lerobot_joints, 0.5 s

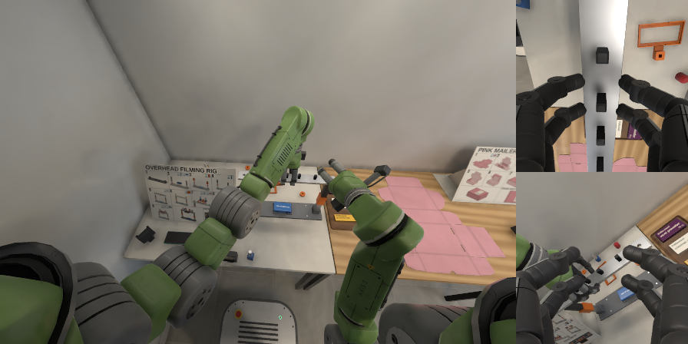R joints -1 -33 50 137 140 115 -88, 459 -199 1254, 87 -1 -50, -33 -77 -55, 45, tips 19 -31 147, 18 30 146, -18 30 146, -18 -30 146. L joints -30 31 50 28 124 143 -27, 564 -81 1100, -2 0 -100, 100 -1 -2, 34, tips 19 24 146, 18 -26 145, -18 -25 146, -18 24 145. Torso joints 829. Base. Camera 111 3 1671, 63 4 -77, 7 -100 0
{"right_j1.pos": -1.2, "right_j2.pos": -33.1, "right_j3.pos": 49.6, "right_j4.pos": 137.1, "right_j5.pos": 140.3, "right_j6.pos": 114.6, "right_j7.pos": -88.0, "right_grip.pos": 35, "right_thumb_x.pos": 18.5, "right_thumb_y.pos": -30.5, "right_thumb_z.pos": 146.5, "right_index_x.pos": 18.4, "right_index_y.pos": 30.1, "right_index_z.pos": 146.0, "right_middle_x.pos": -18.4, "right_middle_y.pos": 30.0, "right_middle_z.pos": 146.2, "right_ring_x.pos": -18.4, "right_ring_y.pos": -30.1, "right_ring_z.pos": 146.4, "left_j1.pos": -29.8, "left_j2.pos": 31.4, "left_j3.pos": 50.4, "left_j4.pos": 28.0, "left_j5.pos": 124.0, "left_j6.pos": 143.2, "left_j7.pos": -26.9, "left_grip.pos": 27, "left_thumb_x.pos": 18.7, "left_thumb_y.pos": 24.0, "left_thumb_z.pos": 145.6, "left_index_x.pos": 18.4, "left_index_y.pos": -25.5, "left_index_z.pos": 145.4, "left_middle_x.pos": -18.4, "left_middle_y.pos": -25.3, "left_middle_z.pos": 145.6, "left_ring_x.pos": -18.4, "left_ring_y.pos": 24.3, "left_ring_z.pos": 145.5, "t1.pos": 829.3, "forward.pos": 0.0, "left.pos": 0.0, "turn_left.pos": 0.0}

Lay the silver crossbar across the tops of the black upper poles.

{"right_j1.pos": -1.0, "right_j2.pos": -33.1, "right_j3.pos": 49.6, "right_j4.pos": 137.2, "right_j5.pos": 140.6, "right_j6.pos": 114.6, "right_j7.pos": -88.1, "right_grip.pos": 35, "right_thumb_x.pos": 18.5, "right_thumb_y.pos": -30.1, "right_thumb_z.pos": 146.5, "right_index_x.pos": 18.4, "right_index_y.pos": 30.2, "right_index_z.pos": 146.0, "right_middle_x.pos": -18.4, "right_middle_y.pos": 30.1, "right_middle_z.pos": 146.1, "right_ring_x.pos": -18.4, "right_ring_y.pos": -30.2, "right_ring_z.pos": 146.4, "left_j1.pos": -30.2, "left_j2.pos": 36.2, "left_j3.pos": 44.5, "left_j4.pos": 28.2, "left_j5.pos": 126.5, "left_j6.pos": 139.9, "left_j7.pos": -24.0, "left_grip.pos": 15, "left_thumb_x.pos": 18.6, "left_thumb_y.pos": 1.2, "left_thumb_z.pos": 136.2, "left_index_x.pos": 18.4, "left_index_y.pos": 7.7, "left_index_z.pos": 130.9, "left_middle_x.pos": -18.4, "left_middle_y.pos": 8.9, "left_middle_z.pos": 131.0, "left_ring_x.pos": -18.4, "left_ring_y.pos": -8.7, "left_ring_z.pos": 130.9, "t1.pos": 829.4, "forward.pos": -0.1, "left.pos": -0.1, "turn_left.pos": 0.0}
